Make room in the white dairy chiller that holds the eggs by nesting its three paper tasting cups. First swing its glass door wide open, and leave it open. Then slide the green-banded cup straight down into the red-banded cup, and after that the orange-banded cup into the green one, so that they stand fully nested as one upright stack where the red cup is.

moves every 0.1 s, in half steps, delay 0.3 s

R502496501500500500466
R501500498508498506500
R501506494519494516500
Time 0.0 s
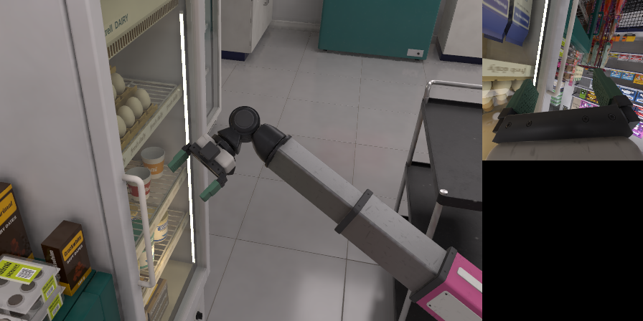C534 R473664464433551446573535442094e525648477

R501514489533490527500
R499520484546486538500
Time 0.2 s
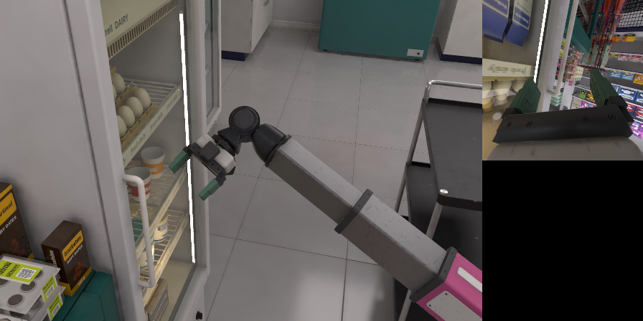C534 R473664464433551446573536442071e525648477

R498524481558484541500
R498526481568484544500
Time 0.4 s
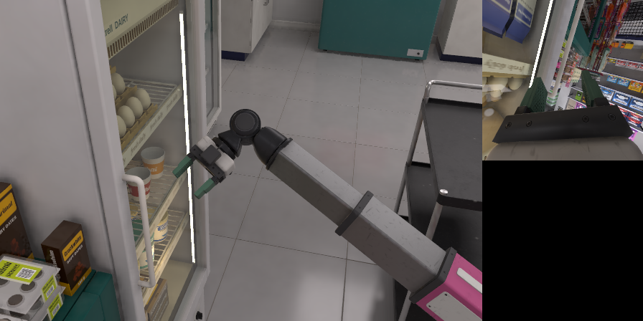C534 R473666463430551449572547448060e526649475

R498528481573482542500
R497530479577482537500
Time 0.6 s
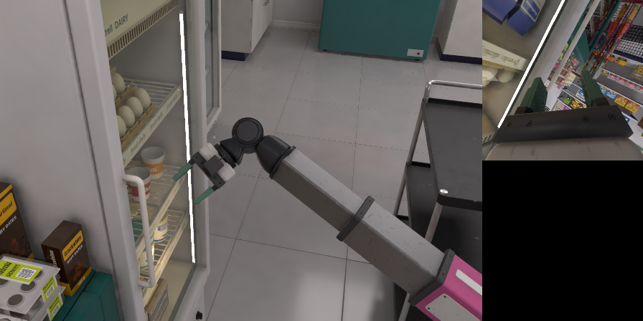C534 R472668461427549453568561459060e528652471

R496528480579484534500
R498528481579484529500
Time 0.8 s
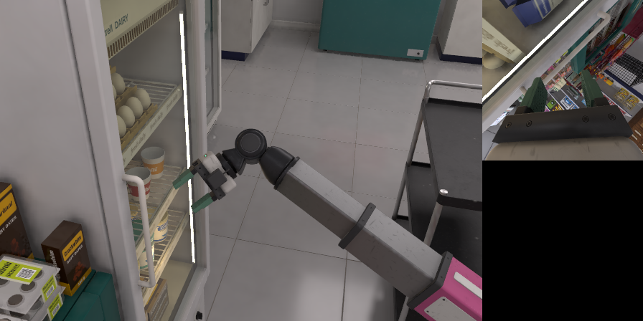C534 R472672459420548463555582487060e530656466

R499528479582484524500
R501528480583486520500
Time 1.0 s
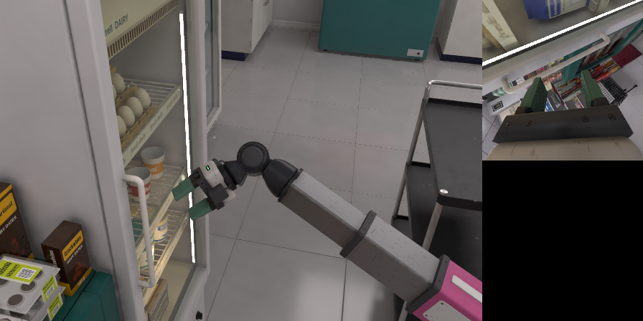C534 R471674457417547469547588509060e532660460

R501528480583486516500
R500528482583486511500
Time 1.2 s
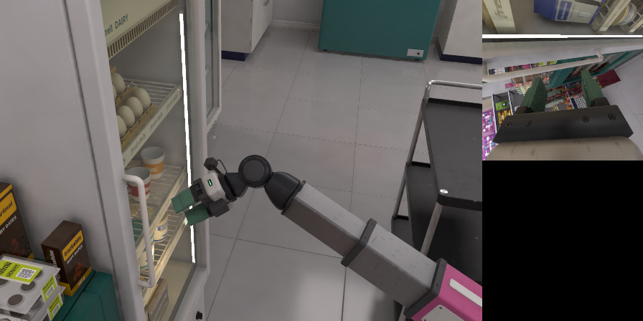C534 R470678455414546478536585538060e533664454

R498526481581488506500
R499522484574490503500
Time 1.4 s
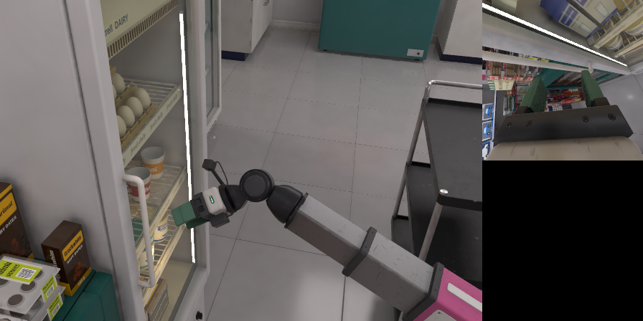C534 R470681452411544488527571565060e535667447

R502516487558492499500
R502512492540496499500
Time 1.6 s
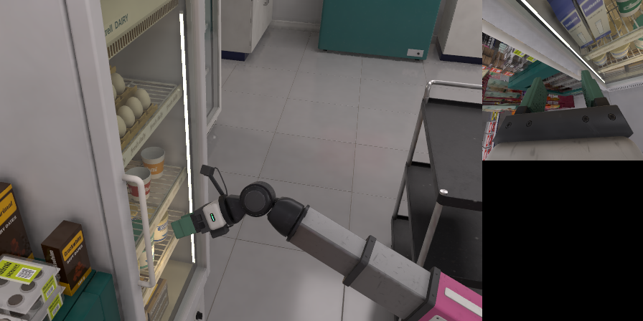C534 R470686450410543499519541589060e535671441

R503506495525498499500
hold
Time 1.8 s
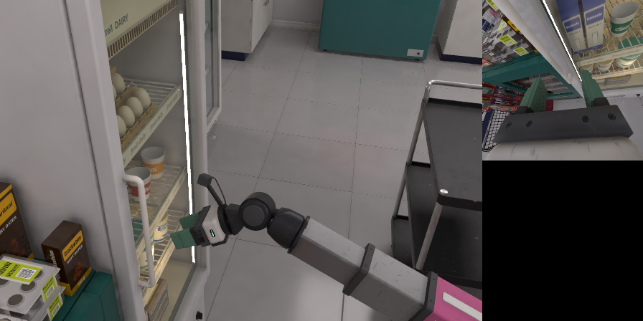C534 R469688448409542508515516598060e536674436

R502498501502500501500
hold
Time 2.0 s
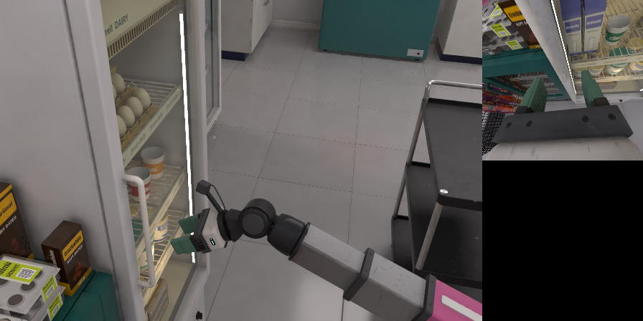C534 R469690447409541512514503599060e536676433

hold
hold
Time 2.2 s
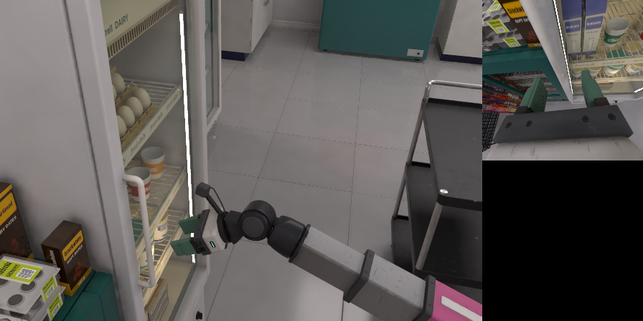C534 R469690447410541513514500599060e536677432

hold
hold
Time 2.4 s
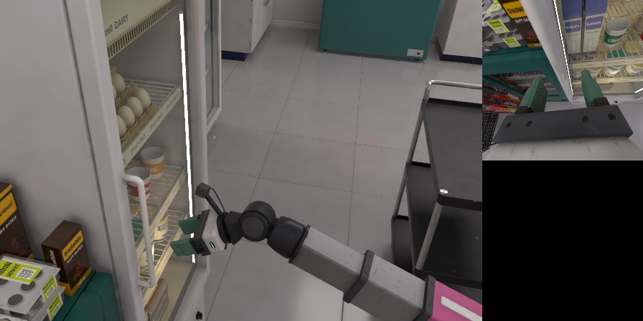C534 R469690447409541513514500599060e536677432

R505492503
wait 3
R480496499500500500484
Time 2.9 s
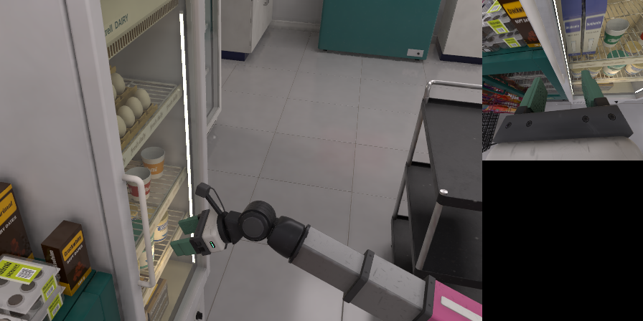C534 R469690447409541513514500599060e536677432

R455496496
R434496495
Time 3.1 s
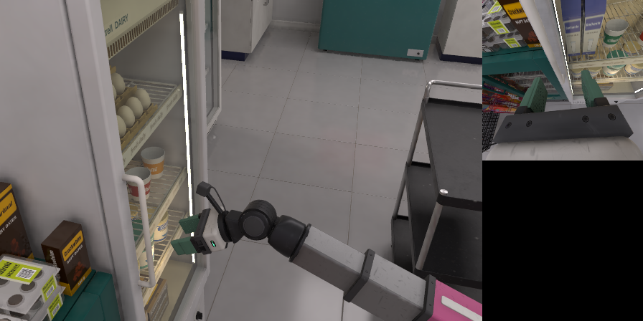C534 R469690447409541513514500599060e536677432

R426494493
R432494494
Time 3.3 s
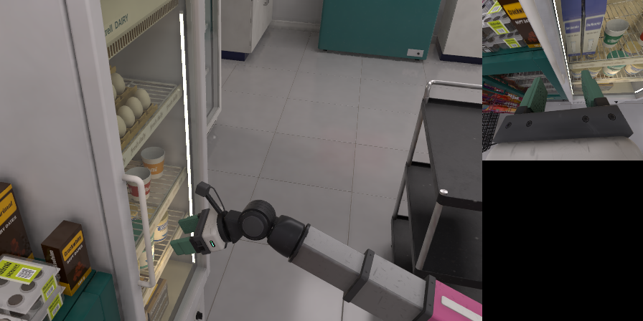C534 R468690447410541513514500599060e534677432

R449494495
R472496498
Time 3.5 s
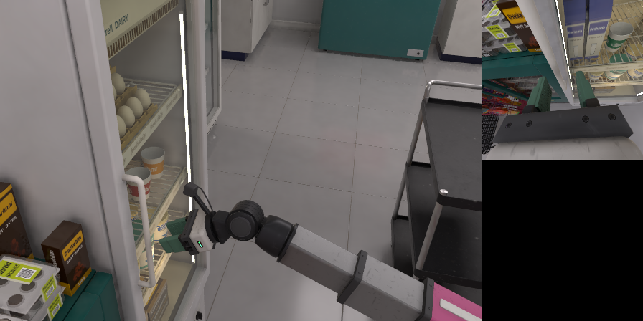C534 R460690447410541513514500599044e527676431

R491496500
hold
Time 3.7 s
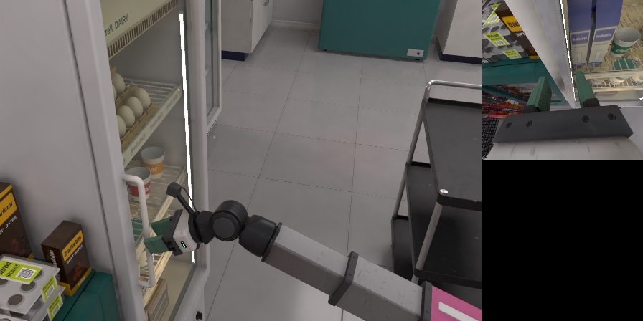C534 R452689446410541513514500599044e519676431

R502496501500500500464
hold
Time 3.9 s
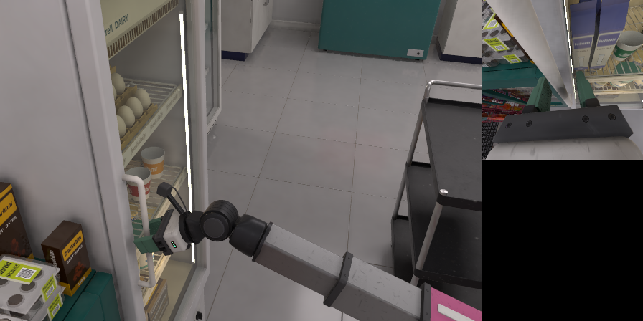C534 R449689446410541513514500599044e516676431

hold
hold
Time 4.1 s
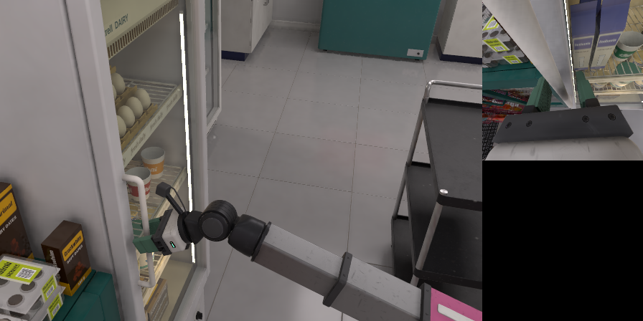C534 R448689446410541513514500599044e516675431

hold
R504496502500500500494
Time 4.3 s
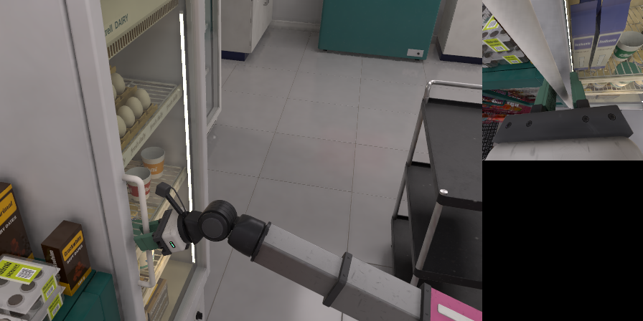C534 R448689445410541513514500599014e515675431

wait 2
R517496502
R540496499500498500500
R570496498500498500500
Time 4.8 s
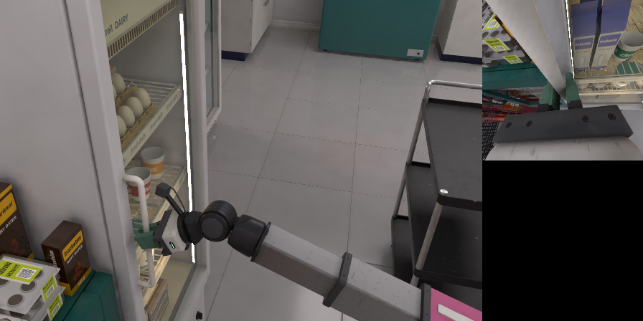C534 R448689445410541513514500599014e515675431

R599496497500496500500
R616498498500496500500
